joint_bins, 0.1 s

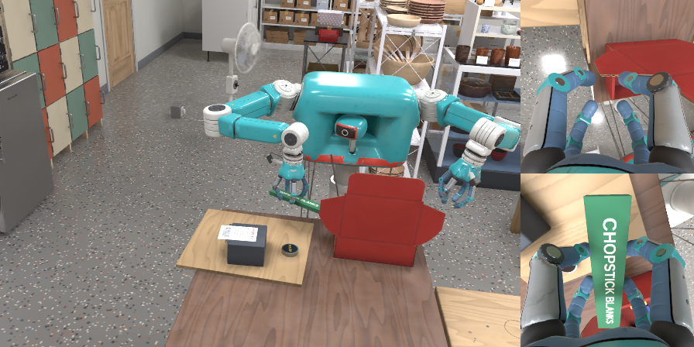R joints 70 58 -60 114 88 -95 -34, 417 -221 146, -1 -1 -100, -23 97 -1, 49, tips 0 -30 123, 32 0 123, 0 33 123, -29 0 123. L joints 80 51 -51 74 -83 99 -9, 552 235 252, -1 -26 -97, 65 -73 18, 38, tips 0 26 123, 26 0 123, 0 -26 123, -26 0 123. Torso joints 412. Base. Camera 1861 -228 940, -89 -6 -45, -8 100 4

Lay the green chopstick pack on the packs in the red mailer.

133 111 124 121 124 127 127 70 128 128 128 128 128 128 128 128 128 128 128 128 128 128 128 128 128 128 128 76 128 128 128 128 128 128 128 128 128 128 128 128 128 128 128 128
